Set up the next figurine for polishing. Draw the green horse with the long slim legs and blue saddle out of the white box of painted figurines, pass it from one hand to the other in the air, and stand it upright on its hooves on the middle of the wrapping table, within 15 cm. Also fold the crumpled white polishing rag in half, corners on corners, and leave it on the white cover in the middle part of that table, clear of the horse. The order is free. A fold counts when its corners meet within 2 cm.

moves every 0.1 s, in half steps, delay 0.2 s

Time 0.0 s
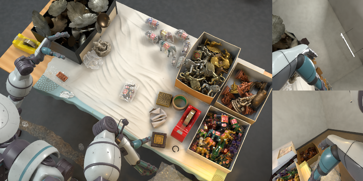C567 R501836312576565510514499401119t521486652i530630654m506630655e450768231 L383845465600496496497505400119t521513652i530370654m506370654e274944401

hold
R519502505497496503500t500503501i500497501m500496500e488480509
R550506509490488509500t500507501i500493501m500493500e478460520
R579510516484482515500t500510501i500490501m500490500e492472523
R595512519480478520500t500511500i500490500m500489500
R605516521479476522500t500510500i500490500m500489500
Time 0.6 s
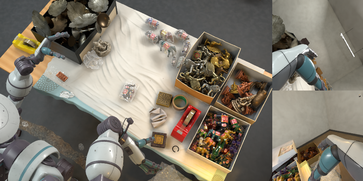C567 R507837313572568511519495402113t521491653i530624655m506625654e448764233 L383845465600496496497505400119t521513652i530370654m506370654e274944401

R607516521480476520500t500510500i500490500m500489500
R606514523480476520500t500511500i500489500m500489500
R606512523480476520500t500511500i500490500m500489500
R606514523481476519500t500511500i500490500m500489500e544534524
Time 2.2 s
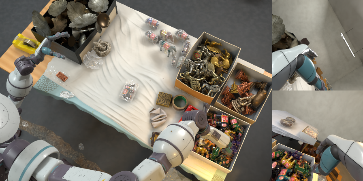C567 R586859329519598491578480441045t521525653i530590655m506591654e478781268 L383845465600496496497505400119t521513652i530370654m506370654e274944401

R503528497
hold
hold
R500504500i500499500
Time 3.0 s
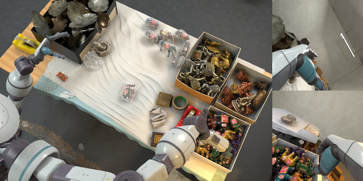C567 R588876328520598491578479442046t521525653i530591655m506592654e482787270 L383845465600496496497505400119t521513652i530370654m506370654e274944401

R498578493t500499500i500501500m500498500e516532510
R506566494500500500500
R510548495
R506538496
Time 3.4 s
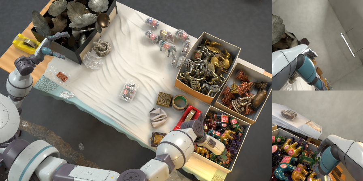C567 R587892327519598490579479442043t521526653i530589655m506590654e485793272 L383845465600496496497505400119t521513652i530370654m506370654e274944401

R503530497500500500500
R503526497
R503516497
hold
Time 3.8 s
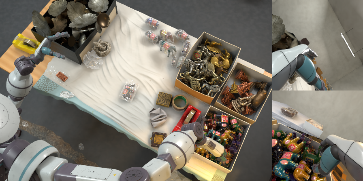C567 R589900326519598490579479442043t521526653i530590655m506589654e487797274 L383845465600496496497505400119t521513652i530370654m506370654e274944401

R503508497m500501501
Rm500502501
hold
Rt500501500i500499500m501500501
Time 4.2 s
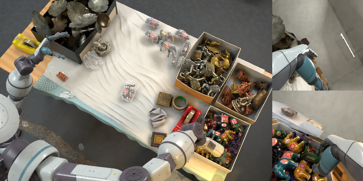C567 R589901327520597490578478442042t521526653i530588655m505588654e487798275 L383845465600496496497505400119t521513652i530370654m506370654e274944401

Rt500504500i500495500m501496500
hold
Rt500504500i499495500m500496500
Rt500503500i500496500m500496500
Rt500503500i500496500m500496500
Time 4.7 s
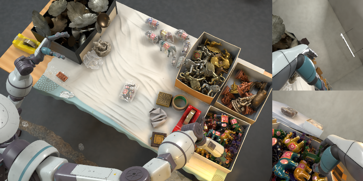C567 R589901326520598490578478442035t521529653i530584654m506585654e487798275 L383845465600496496497505400119t521513652i530370654m506370654e274944401

R500502500t500503500i500501500m500496500
Rt500504501m500496501
Rt500499500m500496501
Rm500496500
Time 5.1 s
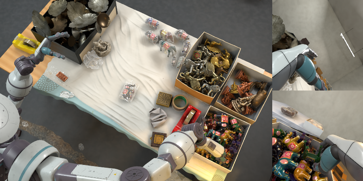C567 R589901326519598490578478442030t522531653i530582655m506581654e487798275 L383845465600496496497505400119t521513652i530370654m506370654e274944401

Rt500505499i500497500m500499499
Rt501512498i500493499m500497498
Rt501519496i500489497m500495497
Ri500489497
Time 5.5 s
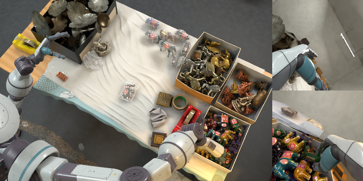C567 R589901326519598490579478442028t521532653i530583655m506578655e487798275 L383845465600496496497505400119t521513652i530370654m506370654e274944401

Rt501514496
Rt501511497i499491498m500496499
hold
hold
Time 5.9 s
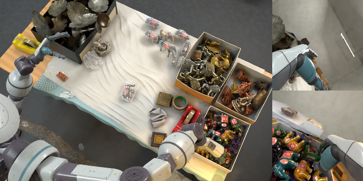C567 R589901326519598490579478442023t522536653i530581655m506577654e487798275 L383845465600496496497505400119t521513652i530370654m506370654e274944401

R504498506t501512497
R507494511t501514497i500489497
R507490515t502515496i500488496m501496499
R507488517t503516496i500487496
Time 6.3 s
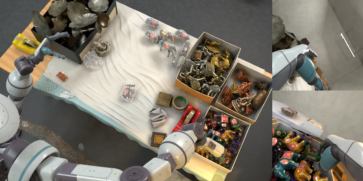C567 R589901327519598490579478442023t521536653i530582655m505576654e487798276 L383845465600496496497505400119t521513652i530370654m506370654e274944401

R508486518
R508486518m500497499
R508488513t503514497i499489497m500498499
R503490510t503512497i499490497
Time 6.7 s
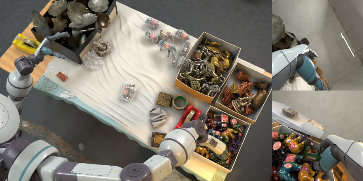C567 R591899330519598490578478442022t520536653i530581655m506576654e488798279 L383845465600496496497505400119t521513652i530370654m506370654e274944401

R499490502t504511497
R493492495t504510498i500491498m500499500
R491494488
R490496488
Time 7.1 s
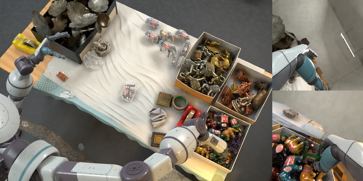C567 R592897331519598490579479442022t521536653i530581655m506575653e488797280 L383845465600496496497505400119t521513652i530370654m506370654e274944401

R490494488
R489490490
R491482495t502512497i499489497
R494476500t503514496i499488496m500498499
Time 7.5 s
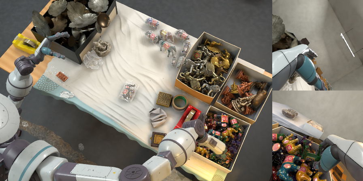C567 R590896329519598490579479442022t521536653i530582655m506576654e487796277 L383845465600496496496505400119t521513652i530370654m506370654e274944401

R494470504t503516496i499487496m500497499e495492490
R494464504
R492456505
R491444507
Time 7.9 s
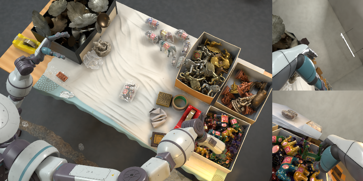C567 R588892329519598490579478442022t521537653i530582655m506576654e486794274 L383845465600496496496505400119t521513652i530370654m506370654e274944401

R489426513
R488414517
R488412517
R489424513
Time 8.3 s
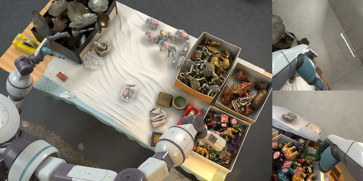C567 R586880330519598490579478442022t521537653i530582655m506575654e483789272 L383845465600496496496505400119t521513652i530370654m506370654e274944401

R495456509
R499484504
hold
hold
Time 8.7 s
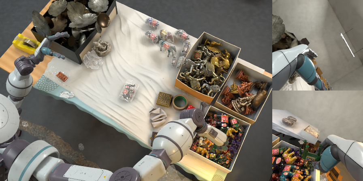C567 R584865333519598490578478442022t521537653i530582655m506575654e480782272 L383845465600496496497505400119t521513652i530370654m506370654e274944401

hold
R500492500e498494499 L498492499e508496496
R500480500e496476505 L498480499e518488492
R500468500e492456510 L500468500e521478488
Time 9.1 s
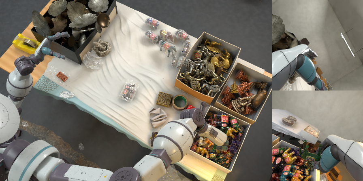C567 R584865333519598490579478442022t521537653i530582655m506575654e480782272 L383845465600496496497505400119t521513652i530370654m506370654e274944401

R498456499e490446511 L500460500e519468488
R497446501503500499500i500486496m500499500e490440511 L498452499e522460493
R499440502e488438510 L498442499e523456500
R500448500e491444507 L500446500e518458498
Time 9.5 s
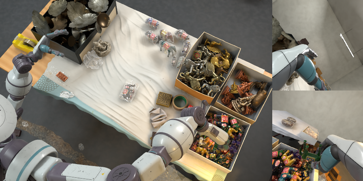C567 R584858333519598490578479442022t521537653i530582655m506575654e479775274 L383838465600496496496506400119t521513652i530370654m506370654e278940400

R500450500e493448508 L502452501502500501500e514458497
R500454500e494452506 L500456500e511460493
R500452500e494452506 L500454500e510460495
R500452500e494452506 L498454499e510458495
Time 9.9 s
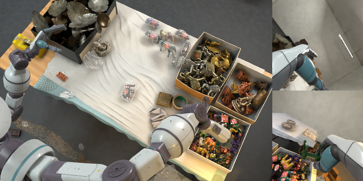C567 R584848333520598491578479442022t521537653i530582655m506576654e477762276 L383828465600496496496506400119t521513652i530370654m506370654e282930399

R500456500e495454507 L500456500e506460494
R500456500e496454505 L500456500e507458492
R498452499e494450504 L500454500e508456495
R500450500e494450506 L500454500e506456494
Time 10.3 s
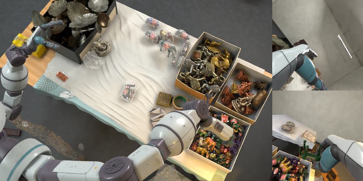C567 R584838333520598491578479442022t521537653i530582655m506576654e475752277 L383818465600496496496506400119t521513652i530370654m506370654e284922398

R497456501e495452507 L498456499e505458491
R499456502e495452507 L498456499e506456489
R500454500e494450506 L500456500e506454489
R500454500e493450508 L502458501e505454487
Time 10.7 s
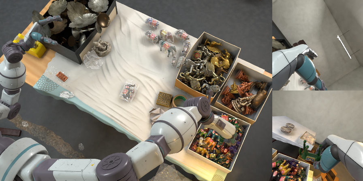C567 R584828333519598491578479442022t521537653i530582655m506576654e474742278 L383807465600496496496506400119t521513652i530370654m506370654e286912397

R498460499e495452509 L500462500e504456482
R500468500e498454512 L500470500e500458477
R500482500e499464515 L500482500e499468474
R499494502e499480515 L501496503498500499500e500484481
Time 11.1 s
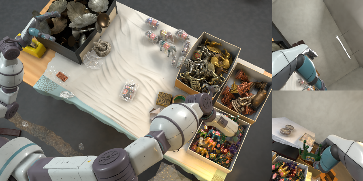C567 R584819333519598491578479442022t521537653i530582655m506576654e473732280 L383799465600496496496506400119t521513652i530370654m506370654e287902395

R500504500 L501506503e503498491
hold
R500494500500500500500
hold
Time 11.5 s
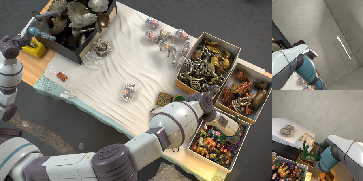C567 R584819333519598490578479442022t521537653i530582655m506576654e473727282 L383799465600496496496505400119t521513652i530370654m506370654e286899390

Lt500499500i500501500m500501500
R483500513502500507500 L502500494504500501500t500496501i500504501m500504500e490500503
R458504527505502517500 L510506484511500506500t500493501i500507501m500508500e473500505
R436506543506504525500 L515512476516498508500t500491501i500509501m500510500e452498508
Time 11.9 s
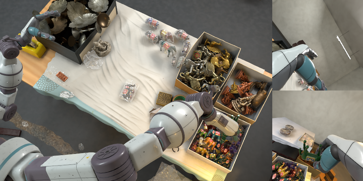C567 R584818333519598490578479442022t521537653i530582655m506576654e473727283 L383798465600496496496506400119t521513652i530372654m506370654e287899390

R422504553506504530500 L516516472521498507500t500490500i500510500m500511500e450498503
R416506557507504532500 L518518468524500509500t500489500i500510500m500511500e464502493
R416510557509504533500 L521518465524500511500t500489500i500510500m500511500e476504489
R416512555509504535500 L524518464524500511500t500489500i500510500m500511500
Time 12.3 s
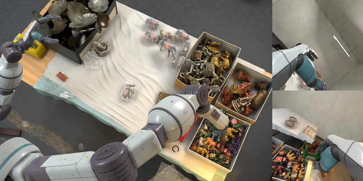C567 R569820343501600494579496439022t521537653i530582655m506576654e473727283 L387801460600502497497518402098t522501653i530383655m506383654e279898391

R416512555509504535500 L523518466524500511500t500489500i500511500m500511500
R414512556509502535500 L521520465524500511500t500489500i500510500m500511500
R413512558509502535500t504515496 L519520464524500509500t500489500i500511500m500511500
R414512556509504535500 L520518467524498509500t500490500i500510500m500510500
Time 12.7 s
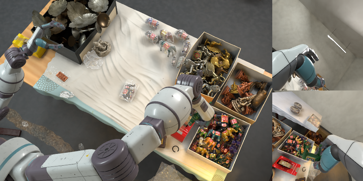C567 R551822355478597501576518437022t521537653i530582655m506576654e473727286 L391806453599510499495535406072t522488653i530396655m506396654e275899389

R416512557509504535500 L523518466524498511500t500493500i500505500m500505500
R416514557511504536500 L524518464524500511500t500498500i500504500m500503500
R414514556511504536500 L521520465524500511500t500498500
R415514554509504535500 L519518464524500509500i500504500m500502500
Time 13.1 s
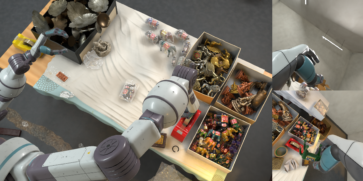C567 R532825367455589507568539438022t522537653i530582655m506576654e475730289 L396810445598518503493551414050t522477653i530406655m506407654e272900386

R414514556509504535500 L521520465524500509500t500501500i500501500m500501500
R414514556509504535500 L521520465524500511500t500499500
R414514556509504535500 L523520466524500511500i500499500
R414516556509504535500 L521520465524500511500
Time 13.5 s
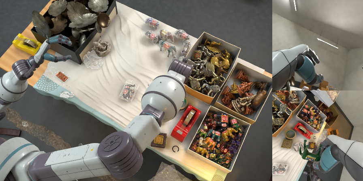C567 R516827377438577512556555439022t522537653i530582655m506576654e477734294 L400814439597523506490563423047t522476653i530410655m506408654e269901384

R414516556509504535500 L521520465522500510500
R412516556511506536500 L521518465522500510500
R412516556511506536500 L524520464524500511500
R413518554509504535500 L524520464524500511500
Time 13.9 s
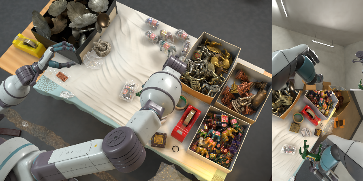C567 R497830389422560518540570441022t522537653i530582655m506576654e479739299 L404819432595529512485574435047t522476653i530409655m506408654e268901383

R414518556509504535500 L523520466524500509500
R411518557509506535500 L530524470523500508500e500498506
R411518557509506533500 L543528475520500509500e512498508
R411518557509504533500 L555528488514500507500e530500504
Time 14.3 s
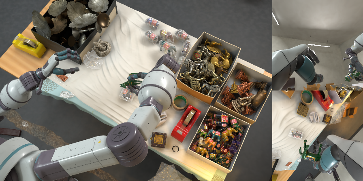C567 R478832401410538523520581444022t523537653i530582655m506576654e481746305 L409823425592533518480583449047t522476653i530409655m506408654e268901382

R411518557509504535500 L563526503508500503500e544502501
R418520551507506532500 L558524510e545504499
R429516545507506528500 L547520511e538502501
R454508528507504517500 L528510506500502500500e523500500
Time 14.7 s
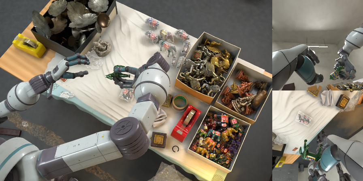C567 R457835415404511527495586449022t523537653i530582655m506576654e483755312 L421830422591535522476588458047t522476653i530409655m506408654e274902382

R479502512504502508500 L510504501
hold
hold
L525514507499500497500
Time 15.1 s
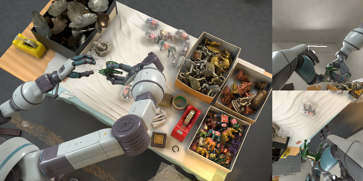C567 R449836420404500529485587452022t523537653i530582655m506576654e483760316 L426832424591536522476588458047t522476653i530409655m506408654e279902382

L551528512495500496500
L564534512495502496500
R503500499t501515496i499485495m500499500 L559528513495502496500
L549522511
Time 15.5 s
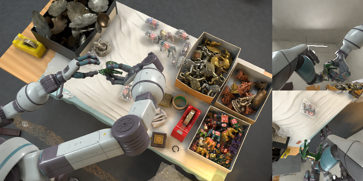C567 R449837420405500530485587452022t523537653i530582655m506576654e483760316 L433836425592534521477587456047t522476653i530409655m506408654e283903380

R498498499 L539516510
L535512508
L533512508
L522508504
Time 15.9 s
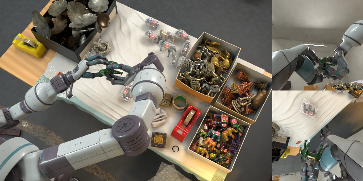C567 R449836420405500530485587452022t522537653i530582655m506576654e484760316 L443840427592533519478587455047t522476653i530409655m506408654e292903378

hold
hold
hold
hold
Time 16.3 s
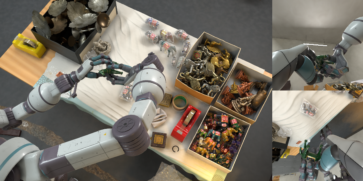C567 R449837420405500530485587452022t522537653i530582655m506576654e484760316 L447841428592534519478587455047t522476653i530409655m506408654e296903377

hold
Lt500497500i500505500m500503500
Lt500495500i500506500m500505500
Li500506500m500505500
Lt500496500i500506500m500505500
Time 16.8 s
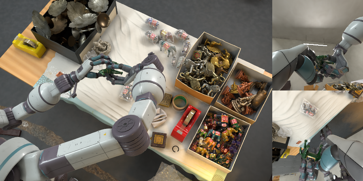C567 R449837420405500530485587452022t522537653i530582655m506576654e484760316 L447841428592534520478587455044t522475653i530411655m506410654e296903377

Lt499496500i500506500m500505500
Lt499496500i500502500m500505500
Lt500496500m500501500
Lt500499500m500499500
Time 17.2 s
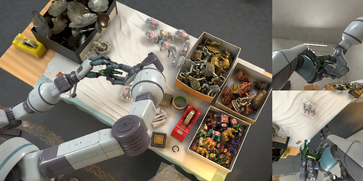C567 R449837420405500530485587452021t522537653i530582655m506576654e484760316 L447841428592534520478587455034t522470653i530417655m506415655e296903377

Lt501494499i500508498m500503499
Lt501488497i500512497m500506498
Lt501483495i500515496m500508497
Li500511497
Lt501484496i500511497m500507498
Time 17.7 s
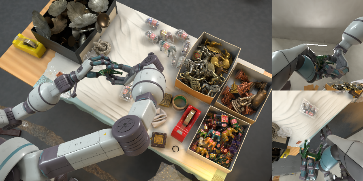C567 R449837420405500530485587452021t521538653i530582655m506576655e484760316 L447841428592534519478587455028t521467653i529420654m506417654e296903377

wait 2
Rt501507498i500492498m500499500
Rt500499500i500499500m500499500
Ri500501500m500501500
Rt500499500
R500500500t500498500i500501500m500502500
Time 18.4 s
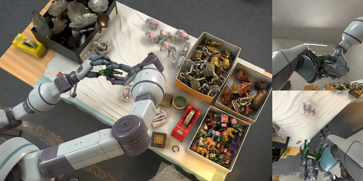C567 R449837420404500530485587452022t521537653i530584655m506576655e484760316 L447841428592534519478587455027t521466653i530421654m506417654e296903377

hold
Rt500493501i500504500m500506500 Lt501486497i500509498m500506498
Rt500487501i500509500m500512500 Lt501489498i500507499
Rt500482501i500513500m500513500 Lm500505498
Rt501481501i500511499 Lt501487497i500509498m500506498
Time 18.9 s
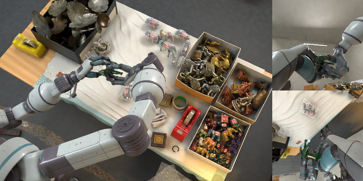C567 R449837420404500530485587453025t521537652i530585655m506579655e484760316 L447841428592534519478587455027t521466653i529421654m506417654e296903377

Rt502483501i500502500 Lt501486496i500511497
Rt503484501i500497500 Lt501484496i500512497m501507498
Ri500495500
Ri500496500 Lt501485496i500509497m500506498
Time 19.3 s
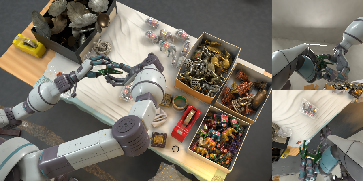C567 R449837420404500530485587453047t519527652i530598654m506592655e484760316 L447841428592534519478586455027t522466653i529420655m506417654e296903377

Rt501501500 Lt501489497i500506498m500505498
Rt501504500
R515500495t501506500
R541500487t501507500i500499500 Lt501488497m500504499
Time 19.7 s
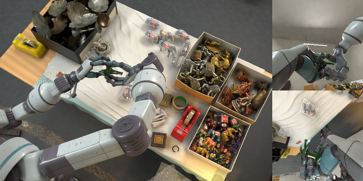C567 R449836420405500530485587453059t522513653i530593655m506592655e484760316 L447841428592534519478587455027t521467653i529422655m506418654e296903377

R567502479t500507500
R584502473t499506500
R587500472
R577500475
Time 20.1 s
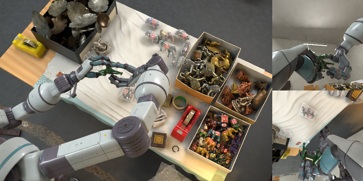C567 R456836418405500530485587453052t523520653i530592655m506592655e484762315 L447841428592534519478587455027t521467653i529421654m506418654e296903377

R552500485
R522500493
R503498499
hold
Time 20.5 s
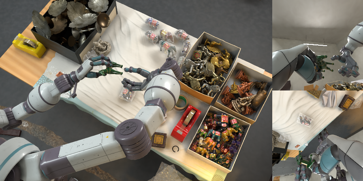C567 R472837413405500530485587452048t522524653i530592655m506592655e485765314 L447841428592534520478587455027t521467653i529421654m506418654e296903377

hold
hold
L509508512502500511500
L516518525503502522500
L523524536504504531500t500487497i500507498
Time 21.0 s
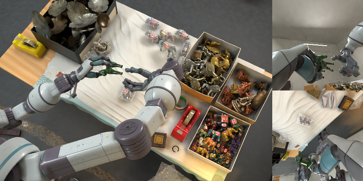C567 R473837412405500530485587453048t522524653i530592655m506592655e485765314 L447841428592534519478587455027t521467653i529421654m506418654e296903377

L526528539504506537500m500505498
L528528540505506540500t500485497i500508498e496426637
L528528540505506540500t501484496i500509497m500506498e504420625
L529530538505506540500t501483496e513418611
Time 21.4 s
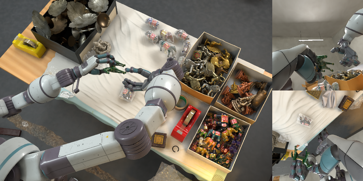C567 R472837413405500530485587453048t522524653i530592655m506592655e485765314 L451846433586548519463583458027t521467653i530421654m506418654e295895397

L529528538505506540500e522416599
L530530541505504540500e528416587
L530528541503504539500e537416575
L530530541503506539500
